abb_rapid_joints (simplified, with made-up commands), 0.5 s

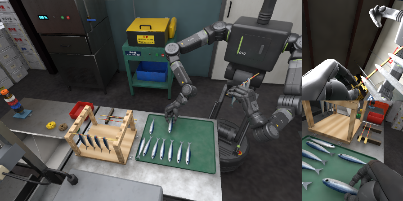R joints 72 40 -97 92 34 -76 143, 564 -246 46, 35 23 -91, 39 -92 -8, 7, tips 16 31 124, 16 62 125, 7 44 66, -10 40 59, -21 40 53. L joints 51 10 -25 56 -34 98 98, 455 23 330, -40 -90 -17, 20 9 -97, 0, tips 16 -40 124, 21 -54 125, 4 -51 125, -13 -48 121, -28 -49 109. Torso joints 379. Base. Camera 1167 105 876, -57 -46 -68, -58 81 -7
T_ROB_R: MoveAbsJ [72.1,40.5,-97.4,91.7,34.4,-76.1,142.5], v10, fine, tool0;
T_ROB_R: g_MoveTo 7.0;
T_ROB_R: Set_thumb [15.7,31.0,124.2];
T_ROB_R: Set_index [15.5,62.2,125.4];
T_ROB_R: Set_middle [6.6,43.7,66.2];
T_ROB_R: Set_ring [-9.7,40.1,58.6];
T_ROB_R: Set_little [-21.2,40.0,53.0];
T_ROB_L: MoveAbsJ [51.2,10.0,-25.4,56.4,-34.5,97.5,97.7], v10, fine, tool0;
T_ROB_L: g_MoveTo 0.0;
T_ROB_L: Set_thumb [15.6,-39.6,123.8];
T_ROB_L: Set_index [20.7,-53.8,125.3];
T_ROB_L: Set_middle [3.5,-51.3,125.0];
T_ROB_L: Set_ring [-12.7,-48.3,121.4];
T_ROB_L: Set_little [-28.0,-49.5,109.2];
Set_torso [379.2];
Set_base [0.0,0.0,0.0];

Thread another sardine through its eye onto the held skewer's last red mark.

T_ROB_R: MoveAbsJ [74.6,53.1,-91.0,108.3,61.3,-62.0,123.9], v300, fine, tool0;
T_ROB_R: g_MoveTo 0.0;
T_ROB_R: Set_thumb [17.3,49.2,117.6];
T_ROB_R: Set_index [18.3,43.1,118.0];
T_ROB_R: Set_middle [6.7,44.8,62.8];
T_ROB_R: Set_ring [-10.2,42.5,56.0];
T_ROB_R: Set_little [-21.2,41.0,51.6];
T_ROB_L: MoveAbsJ [51.2,9.9,-25.4,56.3,-34.5,97.5,97.8], v10, fine, tool0;
T_ROB_L: Set_thumb [15.3,-60.4,114.4];
T_ROB_L: Set_index [19.9,-42.6,121.0];
T_ROB_L: Set_middle [4.1,-46.9,122.8];
T_ROB_L: Set_ring [-11.8,-44.5,119.7];
T_ROB_L: Set_little [-28.0,-49.4,109.2];
Set_base [0.0,-0.1,0.0];
